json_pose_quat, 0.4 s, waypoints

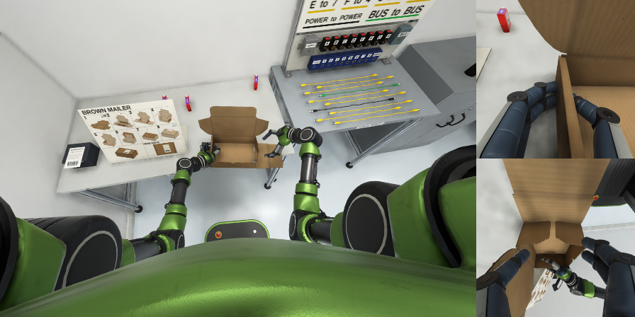R 515 -187 888, 0 62 -79, -100 -4 -3, 80, tips 0 -49 145, 12 48 147, -12 48 147. L 585 101 812, 83 -18 -52, -20 -98 1, 4, tips 0 17 143, 12 -4 146, -12 -3 147. Base. Camera 93 -6 1678, 42 -4 -91, -8 -100 0
{"right": {"position": [0.515, -0.187, 0.888], "rotation": [0.237, -0.686, 0.651, 0.224], "gripper": 0.080, "thumb": [0.000, -0.049, 0.145], "index": [0.012, 0.048, 0.147], "middle": [-0.012, 0.048, 0.147]}, "left": {"position": [0.585, 0.101, 0.812], "rotation": [0.055, 0.868, -0.084, 0.486], "gripper": 0.004, "thumb": [0.000, 0.017, 0.143], "index": [0.012, -0.004, 0.146], "middle": [-0.012, -0.003, 0.147]}, "base": [0.000, 0.000, 0.000]}

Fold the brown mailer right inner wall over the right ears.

{"right": {"position": [0.487, -0.204, 0.878], "rotation": [0.198, -0.799, 0.555, 0.116], "gripper": 0.068, "thumb": [0.000, -0.044, 0.145], "index": [0.012, 0.043, 0.147], "middle": [-0.012, 0.044, 0.147]}, "left": {"position": [0.586, 0.101, 0.812], "gripper": 0.000, "thumb": [0.000, -0.005, 0.132], "index": [0.012, 0.013, 0.136], "middle": [-0.012, 0.012, 0.140]}}
